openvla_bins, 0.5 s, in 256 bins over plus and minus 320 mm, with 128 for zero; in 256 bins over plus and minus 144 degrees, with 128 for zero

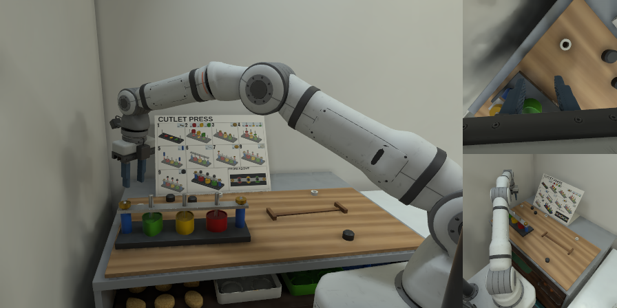R -275 74 887, -13 93 34, 53 -22 82, 41. Base. Camera 469, 3 -96 -29

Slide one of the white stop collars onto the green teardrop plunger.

126 143 159 130 124 131 95 128 128 128
